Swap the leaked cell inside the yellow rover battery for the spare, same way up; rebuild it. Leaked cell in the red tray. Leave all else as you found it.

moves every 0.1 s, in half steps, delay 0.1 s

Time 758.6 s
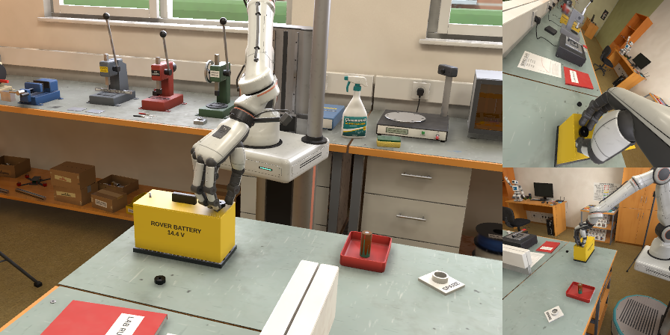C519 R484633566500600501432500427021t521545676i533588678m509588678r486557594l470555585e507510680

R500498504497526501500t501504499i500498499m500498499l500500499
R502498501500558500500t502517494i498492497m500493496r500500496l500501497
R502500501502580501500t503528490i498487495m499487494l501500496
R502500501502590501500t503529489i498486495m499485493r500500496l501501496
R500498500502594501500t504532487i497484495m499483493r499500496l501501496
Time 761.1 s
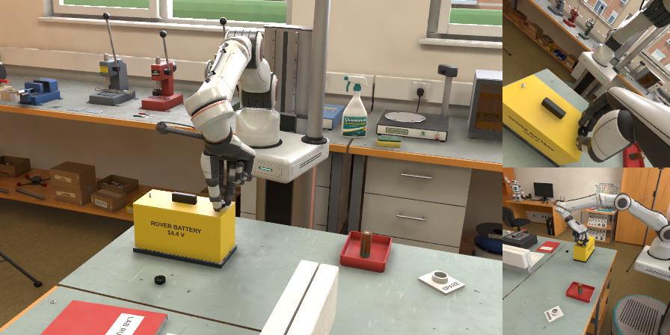C519 R484633565501600500508500600021t522546676i534589678m509588677r486561579l469559572e501549634

R502496504501388503500
R501496505501388503500
R500496504501390503500r501500501l499500501
R501494503499394502500t500499500r501499502l499499502
R502494504499398502500t500498500i500501500m500501500r501499502
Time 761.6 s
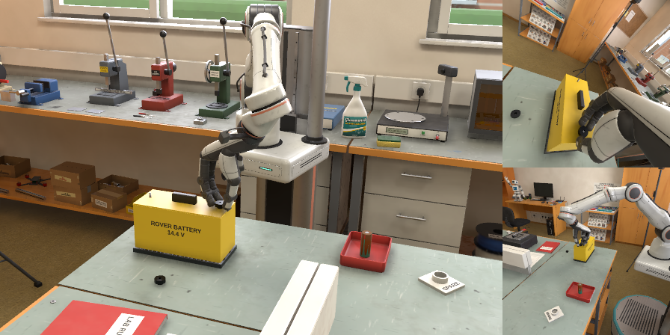C519 R484633566501600501419500558022t521546676i534589678m509589677r486561580l468559572e511529649

R501496505498398503500r500497509l502497505
R501496505498398503500r499498508
R500496507497402501500t500498500i500502500m500502500l501499503
R500498507497404501500r499500503l501500502
R499498506497406501500t500498501r500500503l500500502
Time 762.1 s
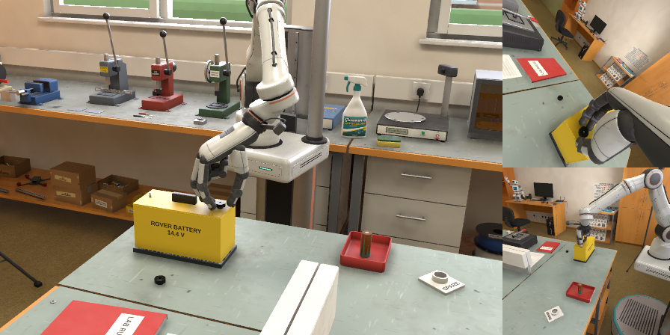C519 R484633566500600501405500468026t521543676i534591678m509591677r486558589l469556578e510514672

R500498504497418501500r500500503l500500502
R500498504497436501500r500500503l500500502
R500498504498460499500l501500502
R498498503498482499500l501500502
R498498503t500499500l501500502
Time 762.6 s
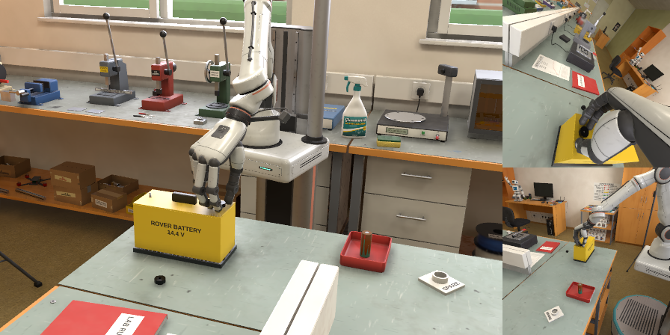C519 R484633566499600501438500421028t521542677i534591678m509592677r486558593l469556581e507510681

Rl500500503
hold
hold
Rt500503500i500498501m500498501r500499501
Rt500505500i500496501m500496501
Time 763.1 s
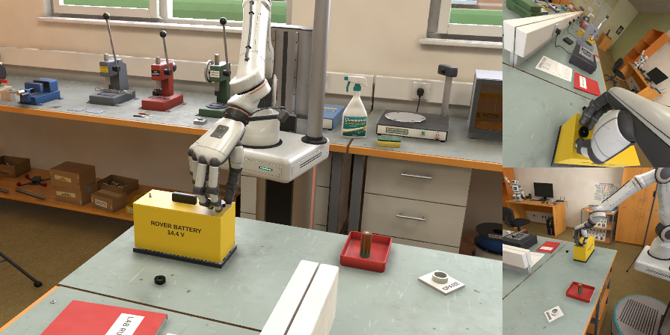C519 R484633567499600500439500421028t521542677i534591678m509591678r486557593l469556584e506510681

Rt500505500i499495500m500496500
Rt500501499i499498499m500499499
Rt501518495i498490497m500491497r500501497l501500498
Rt503532488i498483494m499484493r500500496l501501496
Rt504536485i497480493m499482492r500500496
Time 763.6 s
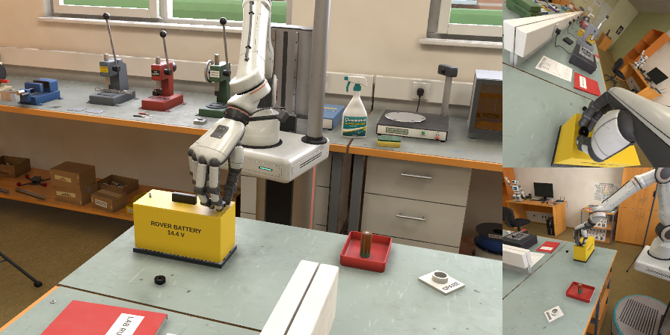C519 R484633567499600500439500421014t522549676i533585677m508586677r486557592l470556582e506510681

Rt504532487i497484494m499485493r500500496l501501496
R499496502498504499500t503528489i497486495m500486494r500500496l501501497
R499496502500520500500t503527490m500487494r500501496l501501497
R499498502500540500500t502525491i498487496m500488495r500501496l500501497
R500498500500564500500t501521493i498489497m500490496r500501496l500501497
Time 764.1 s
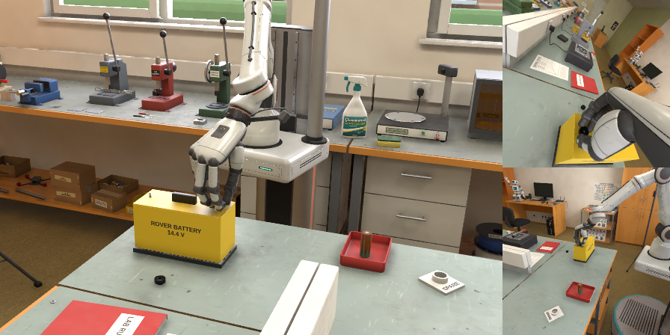C519 R484633567500600500428500431013t522550675i534584677m508585677r486558586l470558577e508510679

R500498500500582500500t501516495i498492497m500493497r500501496l500501497
R500500500502592501500t501513496i498493498m501494498r500501496l500501497
R500500500503596499500t501511497i499495498m500495498l500501497
R500500500503596499500t500510497m500496498r499502498
R497500501503598499500
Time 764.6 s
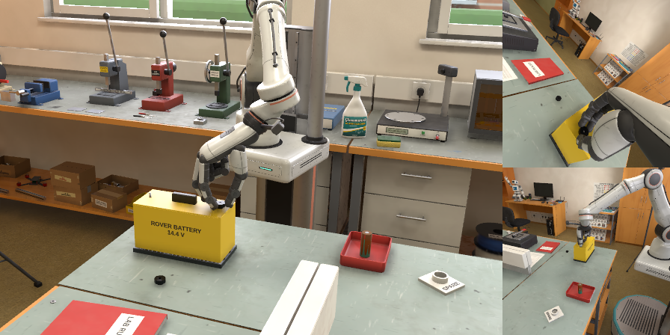C519 R484633566500600499400500510015t522549676i534584678m508586677r486559580l469560572e512520660

R499500502503600499500t501509497i499496498r499502499
R499500502504602498500t501512496i499495498m500495498
R497500501504604498500t501514496i498493498m500494498
R497500501502608497500t501517495i498491498m500492497
R496500502501610498500t501519494i498490497m500490496
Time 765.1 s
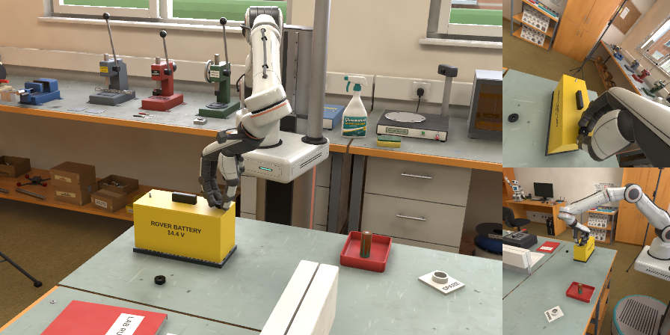C519 R484633565499600500453500588015t522550676i534585678m508586677r486560580l469560572e507541639

R498500503501610498500t501518494m500491496
R498500503500606496500t501516495i498492497m500492497
R498500503499596495500t501513496i498493498m500494498
R498500503498586496500t501511497i499494498m500495498r500501499
R501498503498572496500t501509497i499495498
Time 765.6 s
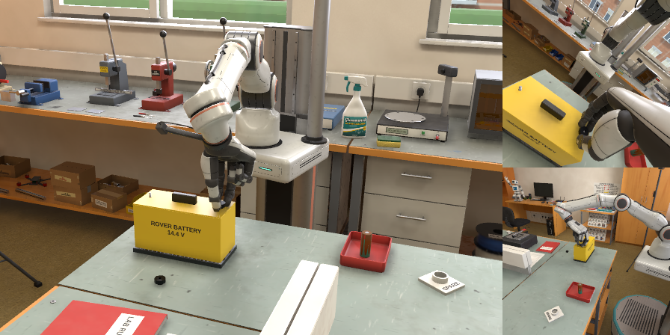C519 R483633566499600501544500590015t522549676i534585678m509586677r486561580l469560572e494551633

R501498503498554496500t501508498i499496499m500496499
R501498503498516496500t500504499i499498499m500498499
R501498503498476496500t499500500i499500500m500501500r500499500
R502498501498444499500t499499500i500501500m500501500
R502496501500424500500t499499500i500502500m500503500
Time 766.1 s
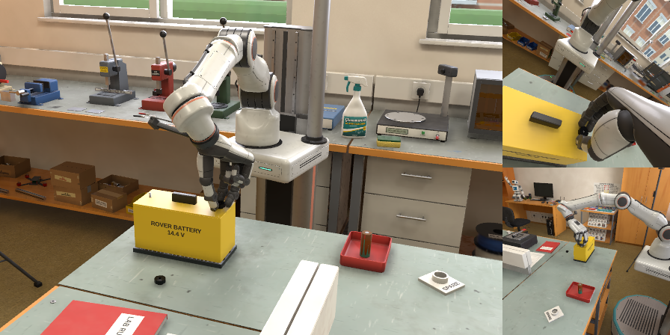C519 R484633566500600500546500589018t522548676i534586678m509587677r486560579l469560572e493551634

R503496502500410500500t499498500i500502500m500503500
R501498503499400502500t500498500i500502500m500503500
R502498504501392503500
R502496504502388504500m500501500
R502496504501388503500i500501500r500500501l500499501
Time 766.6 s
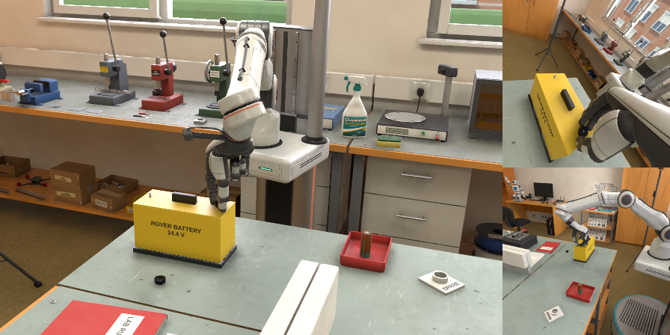C519 R484633565501600500455500590023t522545676i534589678m509590678r486560579l469560572e507541638

R500496504501392503500t500499500r500499502l501498503
R500496504498394503500r500497504l501498505
R501496505498396503500t500498500r500497504l501498505
R501496505499398502500r500498504l501499504
R501496505499402502500l500500502
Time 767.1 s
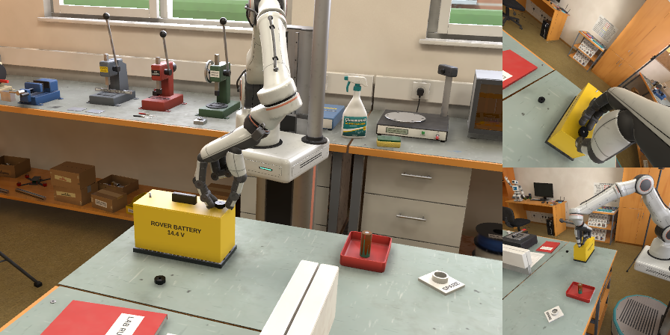C519 R484633566501600501401500512026t522543676i534590678m509591678r486557585l469557578e512521659

R501496505497404501500r500501502l500500501
R501496505497404501500r500501502l500500501
R499498506497406501500t500499500i500499500r500500505l501499504
R499498506497418501500t500504500i500495500m500496500r500500507l501499506
R500498504496438500500l501499505
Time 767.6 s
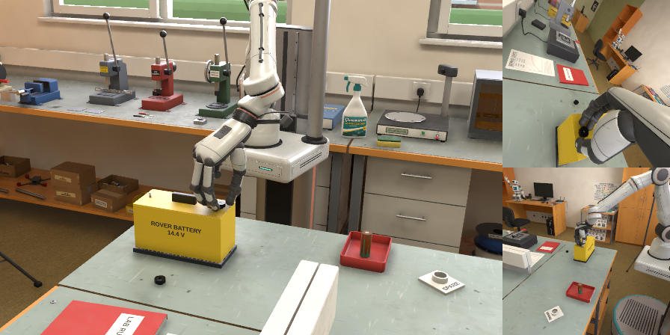C519 R484633566500600501426501432025t522543676i534589678m509590678r486557591l470556582e508511678

R498498503496474500500m500496500
R498498503497516501500t500507498i499496498m500497498l500500499
R501500503500552500500t502520493i498489496m500491496r500500496l500500496
R502500501500576500500t502521493m500491496l501500496
R500498500502588501500t503528489i497484494m499486494r500500496l501501496
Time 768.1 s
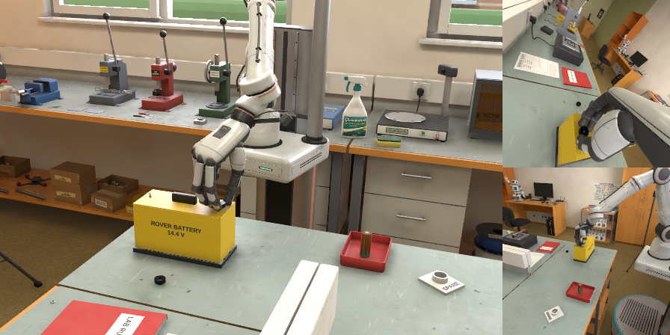C519 R484633566500600499413500450015t522549675i534585677m509586677r486557590l470556582e509512675

R500498500502594501500t503529489m499486494r500500496l501501496
R500498500503596499500i497483494m499486494r500500496
R498498499503596499500t502528490i497484495r500501496l500501497
R497498501503600499500t502525490i497486495m500488495r499501496l500501497
R497498501503600499500t502523492i497488496m500490496r499501496l500501497
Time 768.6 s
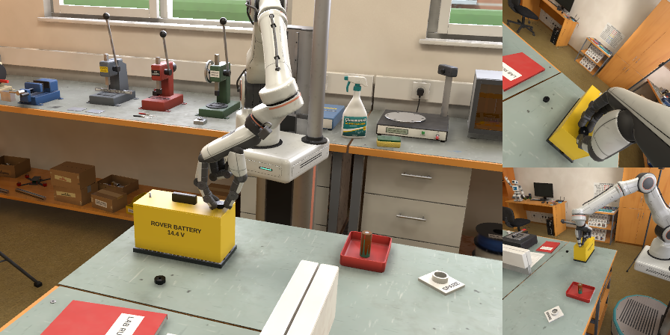C519 R484633566499600499408500539013t522550675i534584677m508585677r486558585l470558576e512526653

R497500501503604499500t501519494i498490497m500492497r499501496l500501497
R497500501502608497500t501515495i498491497m500493497r500501497l500501497
R496500502500608496500t500513496i498492498m500494498r500502498l500501498
R496500502500608496500t500511497i498493498m500495498r500502498
R498500503499610497500
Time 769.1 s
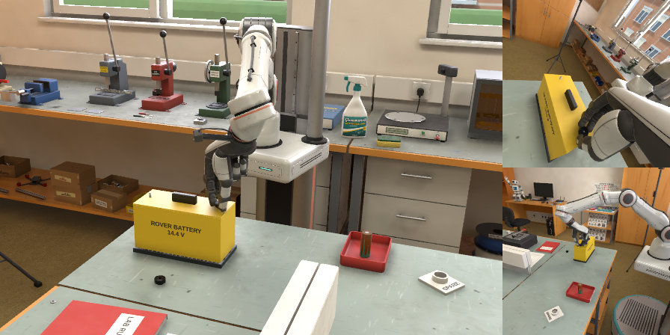C519 R484633565499600500484500599015t522549676i534585678m509586677r486560580l469559573e503547635

R498500503499602497500t500510497i499494498r499502499
R498500503500590496500t500507498i499495499m500497499
R499500502499576495500t500508498
R499500502498560496500t500509497i499495498
R499500502498532496500t500505499i499497499m500498499
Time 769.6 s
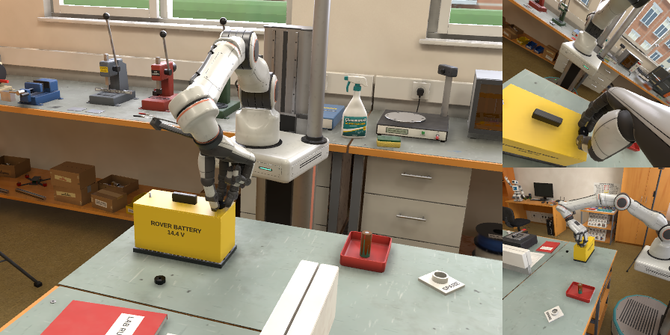C519 R483633566499600502560499580015t522548676i534584678m509586677r485561580l469559572e492550634

R501498503498492496500t500501500i500499500m500499500
R502498501497456498500t500499500i500501500m500501500
R502498501497430498500t500499500i500502500m500502500
R502498501500416500500t500498500i500502500m500503500
R501498503502404501500t500497500i500502500m500503500
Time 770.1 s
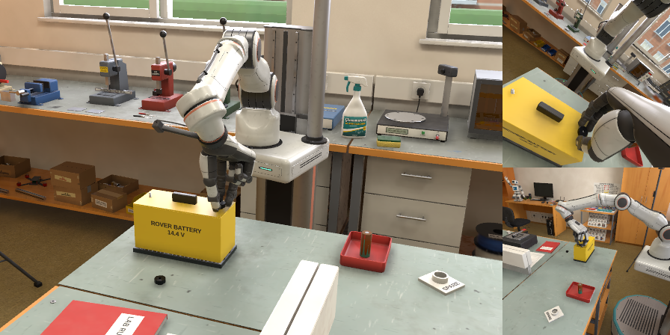C519 R484633565501600500523500597020t522546676i534587678m508588678r485561580l469559572e497551633

R501496503501394503500
R501496503501388503500t500499500
R502496504501388503500
R501496503501390503500i500503500r501499502l500499502
R500496504499394502500
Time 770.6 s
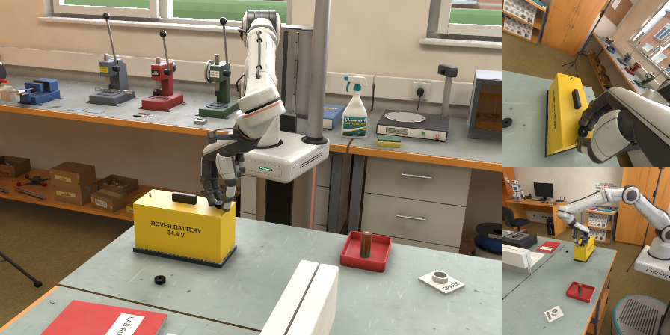C519 R484633566501600500429500571024t522544676i534589678m508590677r485561580l469559573e510535644

R501496505499394502500i499503500r501499502
R501496505498396503500r500499502l500500501
R502496504498400503500
R500496504499402502500r499500501l501500501
R499496506497402501500t500499500i501501500m500501500
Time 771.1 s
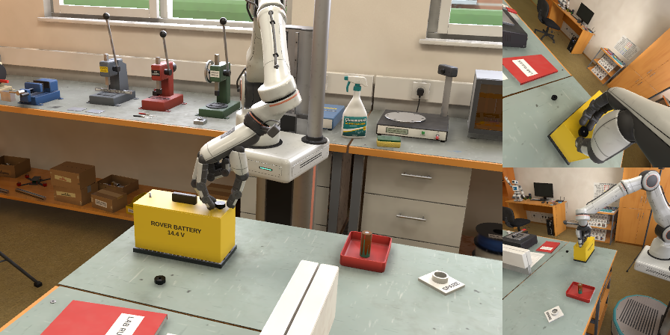C519 R484633566500600501401500483025t522544676i533592678m508590677r486559583l468558575e511517666

R499498506497404501500
R500498507497414501500
R500498504497432501500
R498498503497452501500
R496498502497476501500t499499500
